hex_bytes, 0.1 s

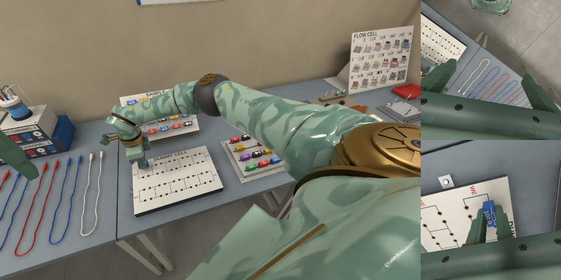R -249 544 405, 0 100 0, -32 0 95, 16. L -266 182 86, 0 100 0, -72 0 -69, 110. Base. Head -44 46. Camera 597, 0 72 70, 100 0 0

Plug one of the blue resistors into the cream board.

8017FB852800800800FFF800800800800800800000800800800800800
